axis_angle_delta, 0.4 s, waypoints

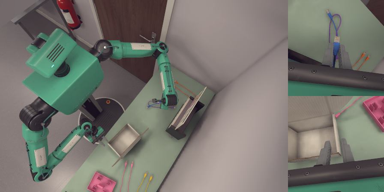R 353 -158 184, 70 -9 -71, -13 -99 -1, 23. L 509 315 236, -27 13 -95, -41 88 23, 12. Base. Camera 596 -108 1396, -18 31 -93, 81 58 4

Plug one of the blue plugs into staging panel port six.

right position: 0.0 0.1 0.0; rotation: -0.85 -0.41 0.32 0.4
left position: 0.6 0.0 4.9; rotation: 0.09 0.00 -1.00 34.0; gripper: 0.0
base: 0.0 0.0 0.0
